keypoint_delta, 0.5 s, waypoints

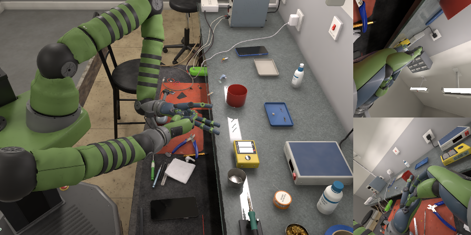R 19 732 823, 8 29 95, 100 -3 -7, 14, tips 15 21 147, 16 66 145, 5 33 80. L 61 664 805, 46 -81 -36, -70 -58 42, 55, tips 79 -102 100, 37 -166 107, 6 -179 113. Camera 895, 0 68 73, 100 0 0

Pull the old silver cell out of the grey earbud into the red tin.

R506504501489500499480500504t500502500i500499500m500500500 L500500500503502498497497502i500501500m500500500
